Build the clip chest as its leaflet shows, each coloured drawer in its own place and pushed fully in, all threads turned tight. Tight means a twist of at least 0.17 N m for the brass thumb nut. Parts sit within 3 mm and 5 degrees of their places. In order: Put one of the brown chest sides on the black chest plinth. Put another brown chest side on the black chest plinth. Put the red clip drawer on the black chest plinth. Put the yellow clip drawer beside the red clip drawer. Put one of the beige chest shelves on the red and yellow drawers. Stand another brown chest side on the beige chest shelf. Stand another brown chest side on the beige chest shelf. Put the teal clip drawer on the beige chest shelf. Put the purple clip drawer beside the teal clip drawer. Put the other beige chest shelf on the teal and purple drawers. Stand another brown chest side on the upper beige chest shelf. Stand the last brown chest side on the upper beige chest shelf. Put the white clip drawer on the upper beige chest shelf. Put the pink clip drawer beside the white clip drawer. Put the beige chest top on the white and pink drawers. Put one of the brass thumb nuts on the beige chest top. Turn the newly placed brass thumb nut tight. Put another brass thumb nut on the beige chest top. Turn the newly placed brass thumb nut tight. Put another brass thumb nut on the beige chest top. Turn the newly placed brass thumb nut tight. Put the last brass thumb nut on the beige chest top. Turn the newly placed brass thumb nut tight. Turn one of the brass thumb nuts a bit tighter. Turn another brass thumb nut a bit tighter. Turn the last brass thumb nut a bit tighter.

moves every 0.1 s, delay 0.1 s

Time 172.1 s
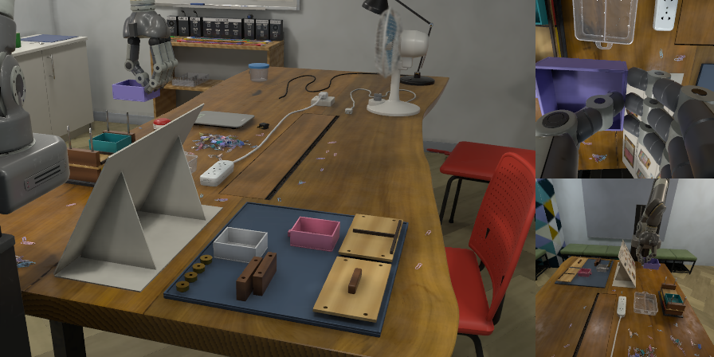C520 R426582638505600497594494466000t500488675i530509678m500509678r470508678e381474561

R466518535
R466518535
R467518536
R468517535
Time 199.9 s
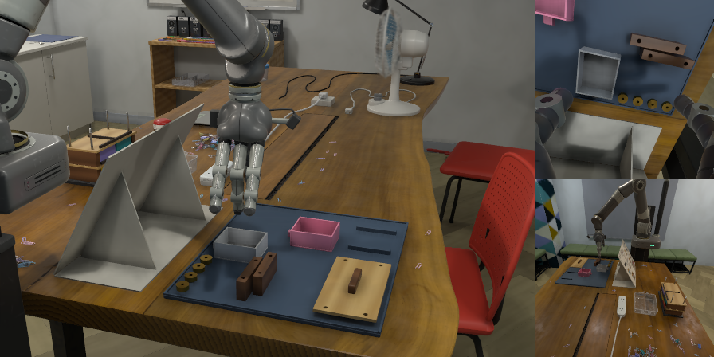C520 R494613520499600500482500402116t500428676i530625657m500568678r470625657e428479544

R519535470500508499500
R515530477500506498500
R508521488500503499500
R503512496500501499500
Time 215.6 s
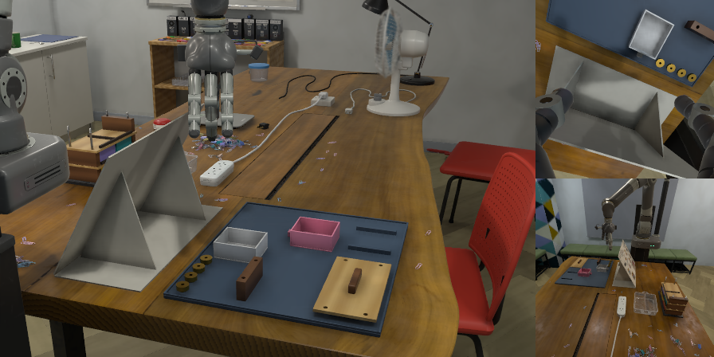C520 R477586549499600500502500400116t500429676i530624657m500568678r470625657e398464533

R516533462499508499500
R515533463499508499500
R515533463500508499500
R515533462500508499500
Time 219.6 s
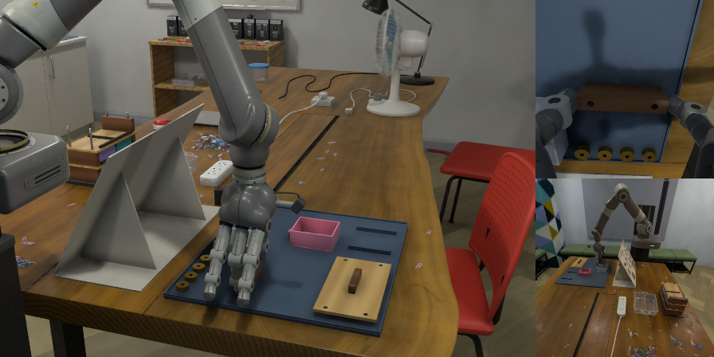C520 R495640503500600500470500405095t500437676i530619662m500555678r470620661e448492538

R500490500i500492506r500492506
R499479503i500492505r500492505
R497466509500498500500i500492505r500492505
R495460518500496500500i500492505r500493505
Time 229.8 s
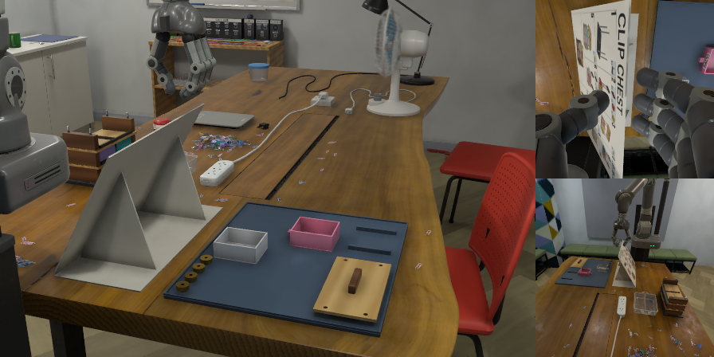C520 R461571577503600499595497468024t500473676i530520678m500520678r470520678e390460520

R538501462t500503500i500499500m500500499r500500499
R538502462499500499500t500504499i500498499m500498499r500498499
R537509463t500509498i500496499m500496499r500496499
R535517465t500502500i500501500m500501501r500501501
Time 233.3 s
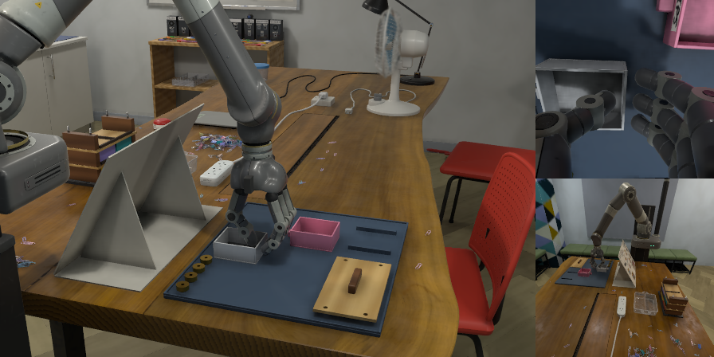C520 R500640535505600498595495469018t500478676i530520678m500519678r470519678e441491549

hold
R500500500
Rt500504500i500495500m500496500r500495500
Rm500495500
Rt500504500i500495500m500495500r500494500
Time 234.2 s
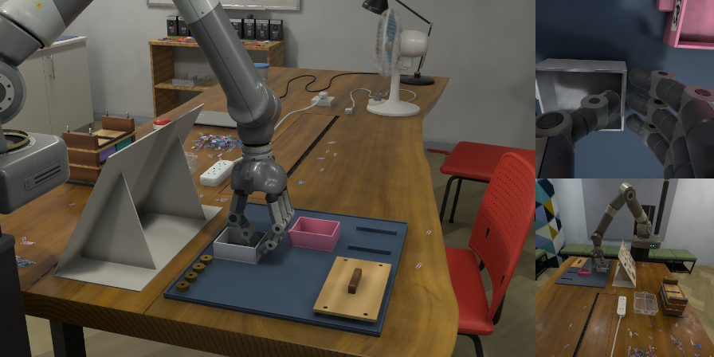C520 R500640535505600499595495469005t500484676i530512678m500512678r470511678e441491549

Rt500504501m500495500
R500499500t500501500i500499500m500499500
R499493500t500507497i500497498m500497498r500495498
R499485500t500514493i500493496m500494496r500492496
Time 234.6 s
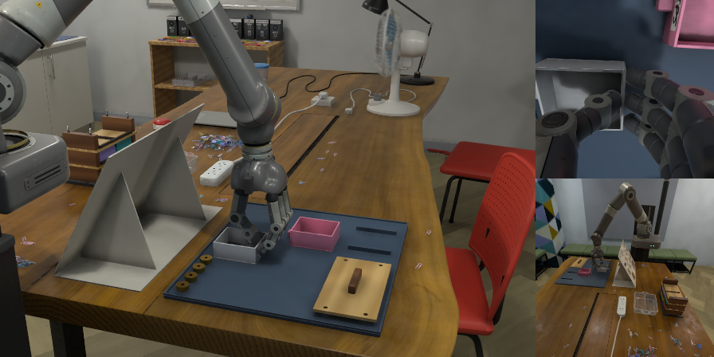C520 R500640535505600499595495469001t500485677i530509679m500509679r470509679e440490549

R500471500t500519490i500490495m500491495r500489495
R500458501m500492496r500490495
R500450500t500518491i500490496m500491497r500489496
R500447500
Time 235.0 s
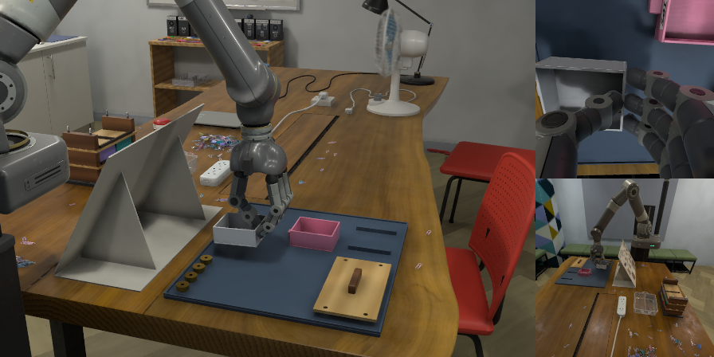C520 R500625535506600499595494469000t500487675i530508678m500508677r470507678e430481547

R500446501
R498447502
R494449508
R489451515
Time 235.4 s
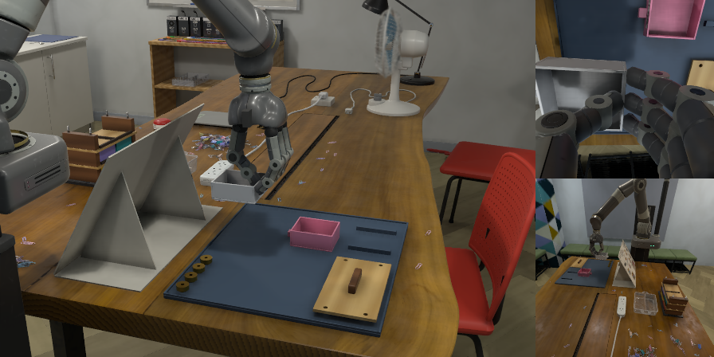C520 R499602536506600499595494469000t500487675i530508678m500508678r470507678e415471541

R484454523
R481457527
R480459528
R479461529
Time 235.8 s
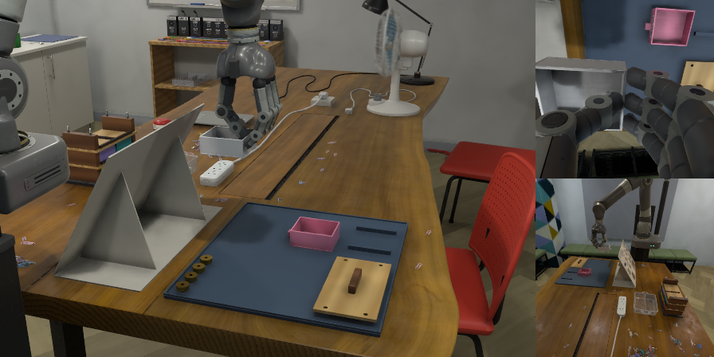C520 R492582546506600499595494469000t500487675i530508678m500508678r470507678e401464533

R477465532
R474471537
R470482541
R468492543
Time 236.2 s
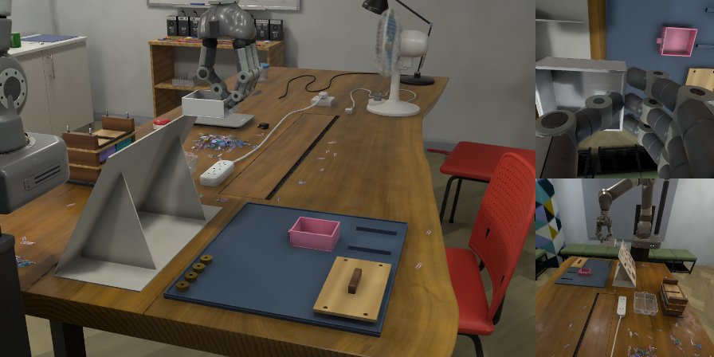C520 R481568561506600499595494469000t500487675i530508678m500508678r470507678e393461525

R468497544500501501500
R468498544
R468499544
R468499543
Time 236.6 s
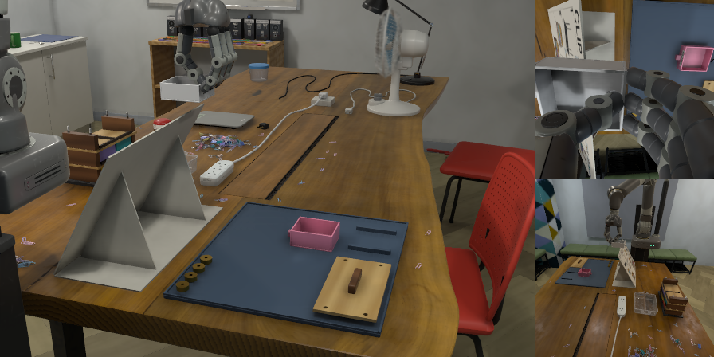C520 R467566580505600498595494468000t500487675i530508678m500508678r470507678e390461526

R468501543
R468503543
R469508543
R470513542e491507527
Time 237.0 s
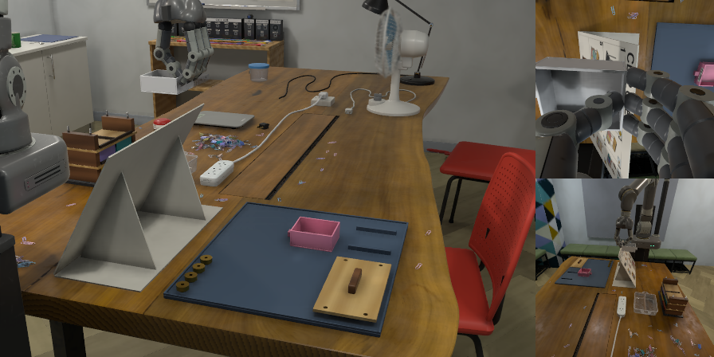C520 R455567597505600498595495468000t500487675i530508678m500508678r470507678e388462531

R470516541500501500500
R469516541
R470516540
R471517540
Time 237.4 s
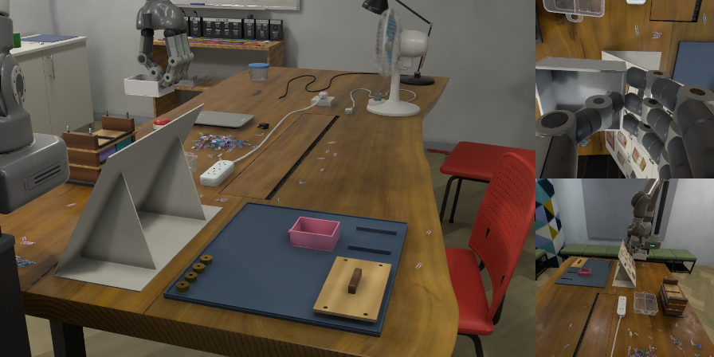C520 R439574618505600497594494467000t500487675i530508678m500508678r470507678e383467547

R470517540
R470517541
R470517541
R471518540
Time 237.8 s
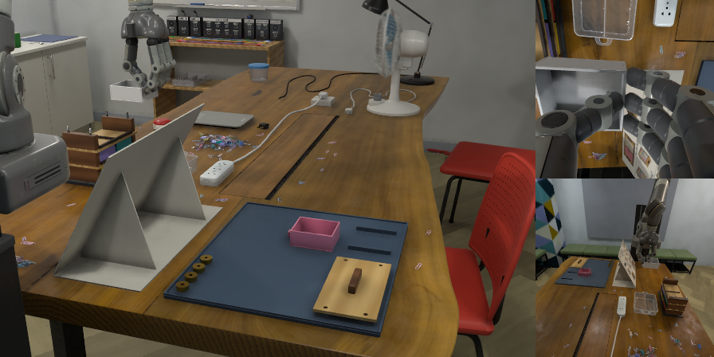C520 R426582636505600497594494467000t500487675i530508678m500508678r470507678e379474560

R470518540
R471518540501501500500
R470518541
R471518540
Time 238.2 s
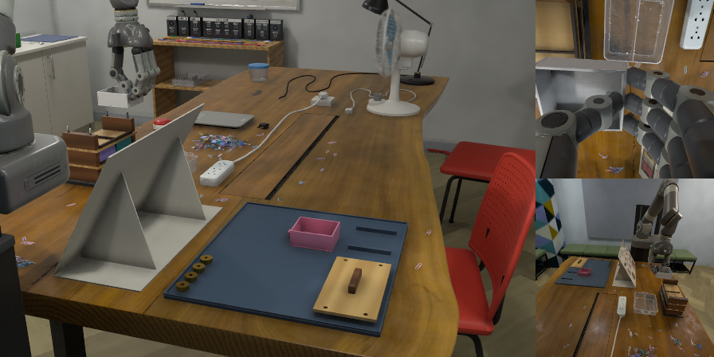C520 R414589652505600497594494467000t500487675i530508678m500508678r470507678e375481570

R473517538
R476516534
R482511525
R489507515502500501500
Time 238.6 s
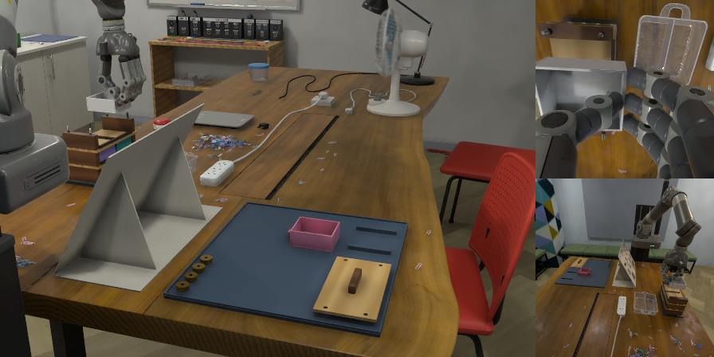C520 R401598670505600497594494466000t500487675i530508678m500508678r470507678e371496584

R496502506
R500500502
hold
hold
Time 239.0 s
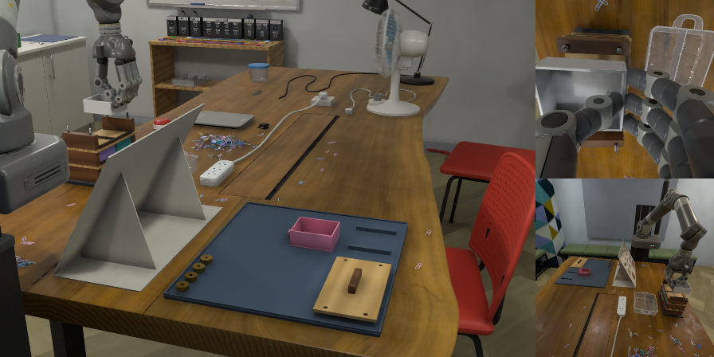C520 R399599673505600498594495466000t500487675i530508678m500508678r470507678e371497584

hold
hold
R501499499
Rm500492497r500489495
hold
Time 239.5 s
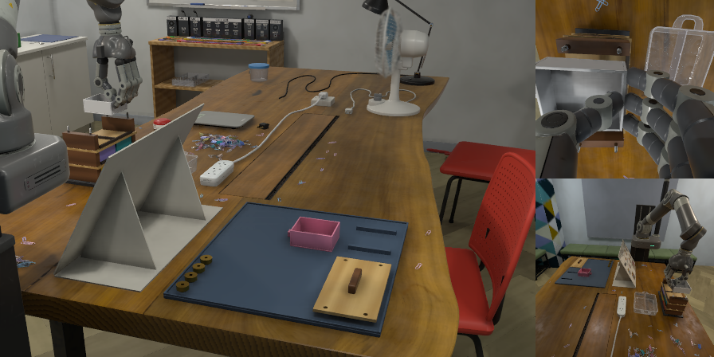C520 R399599673505600499594495466000t500487675i530508678m500508678r470507678e371496584

hold
R500505499499499500500
R500512498499498500500
R500519498499498500500
R500522499
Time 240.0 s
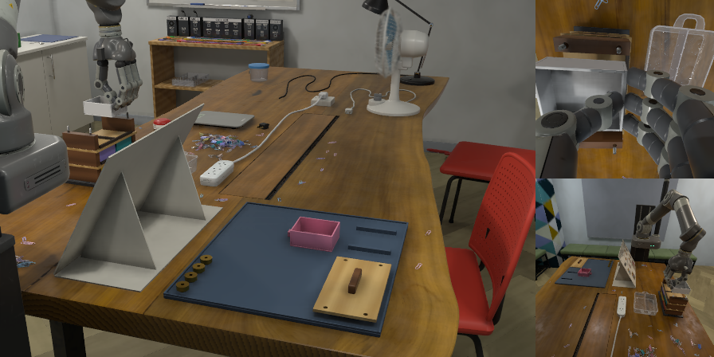C520 R399602672505600498595495468000t500487675i530508678m500508678r470507678e371498586

R500522501
R501519503
R501516502
R501514501
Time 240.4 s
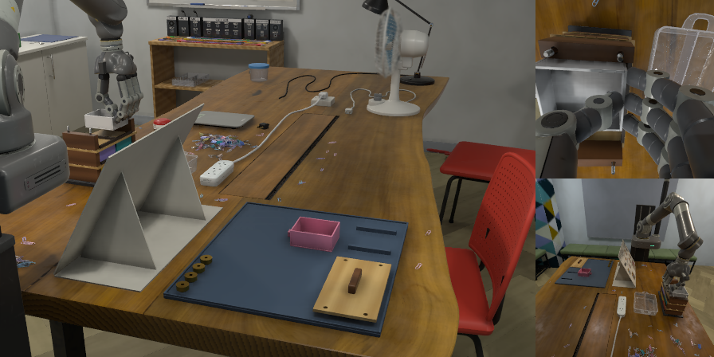C520 R399612673505600497595494468000t500487675i530508678m500508678r470507678e371502589

R501511500
R502510500
R503505499
R503501499
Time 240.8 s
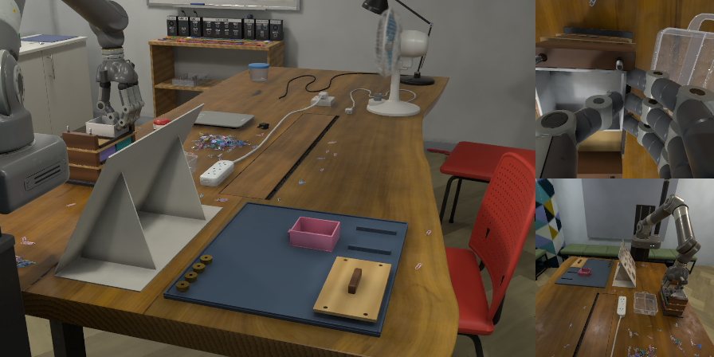C520 R400616673505600497595495468000t500487675i530508678m500508678r470507678e371504590

hold
R501500500
hold
hold
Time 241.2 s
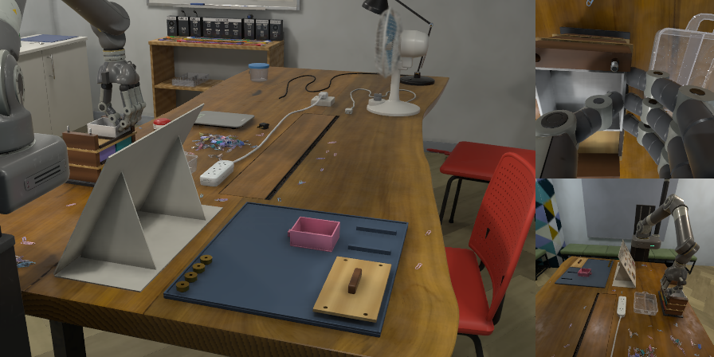C520 R401617672505600497595495468000t500487675i530508678m500508678r470507678e371504590

Rt500514494i500492497m500494498r500491496
Rt500505498i500497499m500498499r500497499
R500499500t500499500i500501500m500501500r500501500
Rt500498500i500502500m500502500r500502500
Rt500497500i500503500m500503500r500503500
Rt500496500i500504500m500504500r500504500
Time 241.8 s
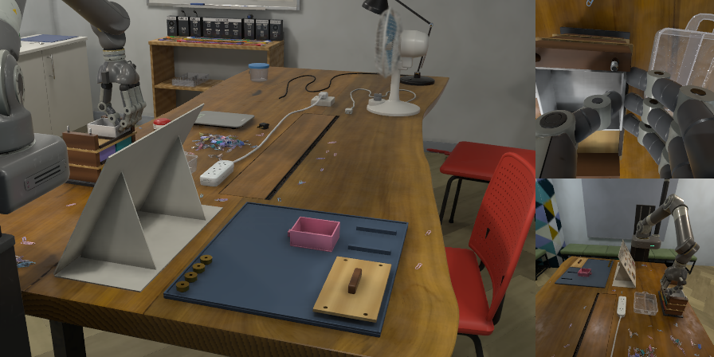C520 R401616672505600497595495468001t500485676i530510678m500509678r470509679e371504589

Rt500491500i500509500m500510500r500511500
Rt500494500
Rt500497500
hold
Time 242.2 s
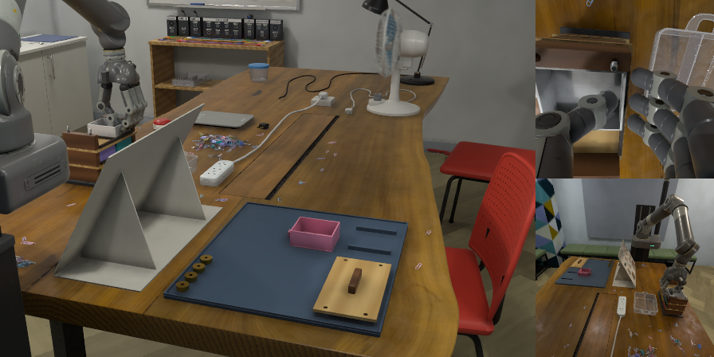C520 R401616672505600497595495468015t500479676i530517678m500517678r470517679e371504589

Rr500501499
hold
R500498500
R500493500
R501485499
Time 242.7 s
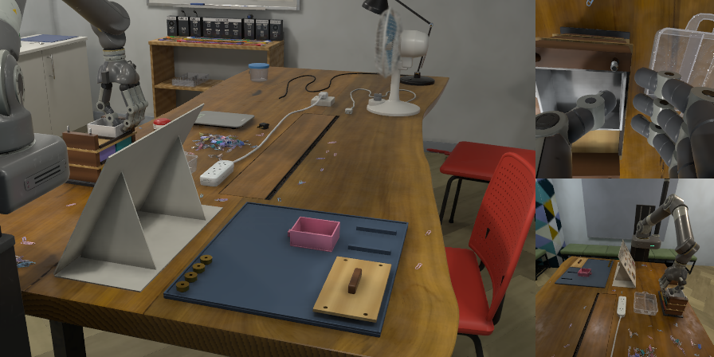C520 R401616672505600497595495468018t500478676i530519678m500520678r470520678e371503589

R503472498
R509464497
R524468492
R539478486
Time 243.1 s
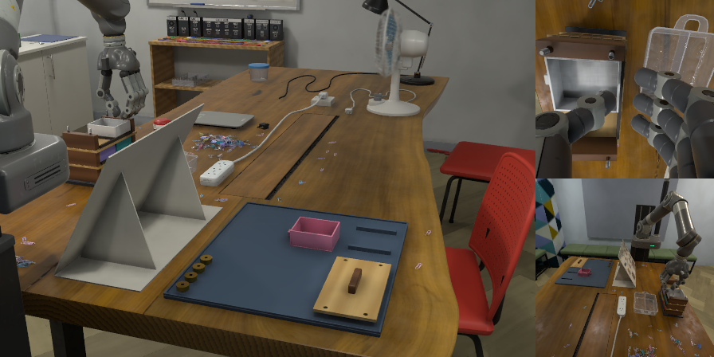C520 R404603671505600498595495469018t500478676i530519678m500520678r470520678e374497585

R547486482
R548490480
R547492479
R547493478
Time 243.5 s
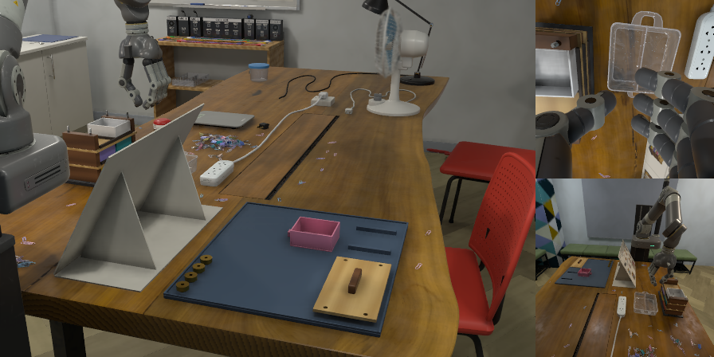C520 R424597663505600498595495468018t500478676i530519678m500520678r470520678e383492581

R547493477
R547492476
R546493475
R545493474
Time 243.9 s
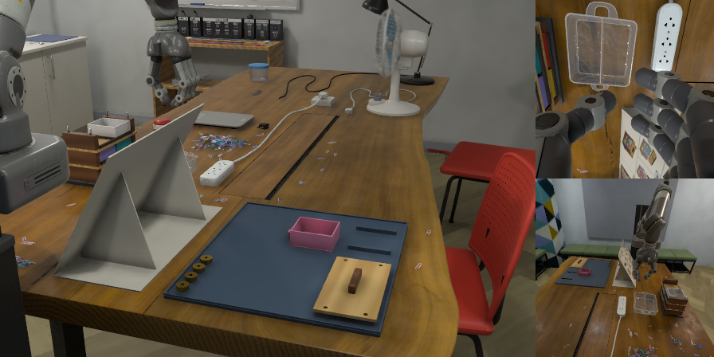C520 R445594653505600498595495468018t500478676i530519678m500520678r470520678e392489577

R544493473
R544493472
R543493470
R542494469
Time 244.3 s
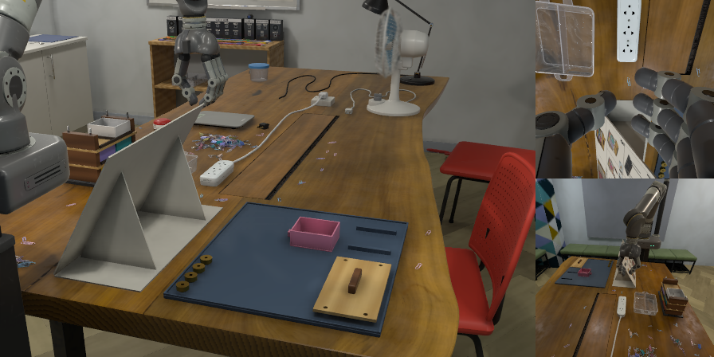C520 R464591641505600497595495468018t500478676i530519678m500520678r470520678e400486573

R541496468
R540499467
R539503466
R538506466
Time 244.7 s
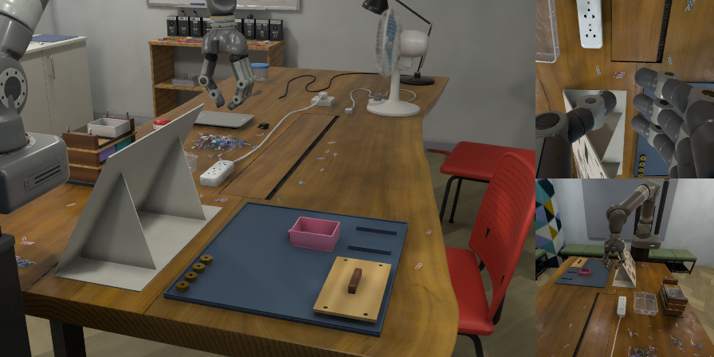C520 R483590626505600497595495468018t500478676i530519678m500520678r470520678e409485569

R537511465
R536515464
R534518464
R532519464
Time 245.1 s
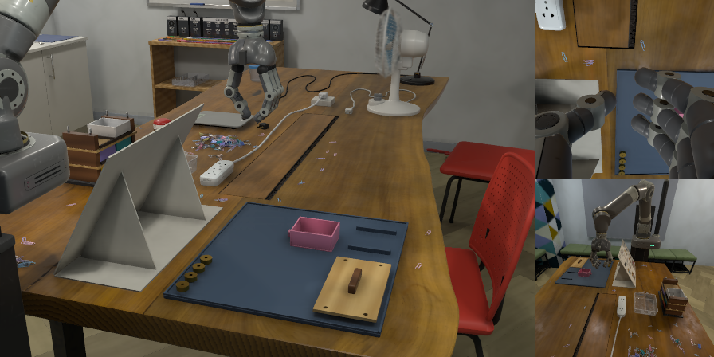C520 R499595610504600497595495468018t500478676i530519678m500520678r470520678e419487566

R531519463501500499500
R531520462
R530520461
R528519462
